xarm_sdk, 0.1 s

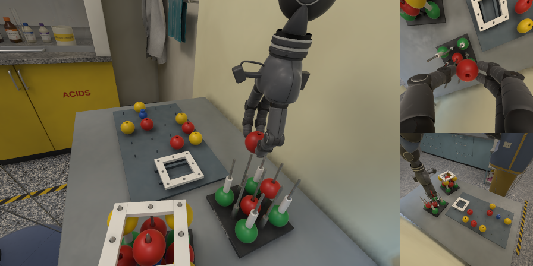R 886 -314 229, 1 0 -100, 36 93 0, 42, tips 0 -33 177, 15 32 178, -15 32 178. Base. Camera 628 -567 471, 34 74 -59, 93 -35 9
arm.set_servo_cartesian([885.9, -314.3, 228.9, 179.9, 0.3, 158.6])
arm.set_gripper_position(234)
arm.move_thumb(0.0, -32.5, 176.7)
arm.move_index(15.2, 31.7, 177.8)
arm.move_middle(-15.2, 32.1, 178.2)
base.move(0.0, 0.0, 0.0)

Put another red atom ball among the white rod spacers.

arm.set_servo_cartesian([886.0, -314.0, 225.9, 180.0, 0.4, 158.6])
arm.set_gripper_position(151)
arm.move_thumb(0.0, -24.5, 174.2)
arm.move_index(15.2, 25.1, 176.4)
arm.move_middle(-15.2, 24.5, 176.7)
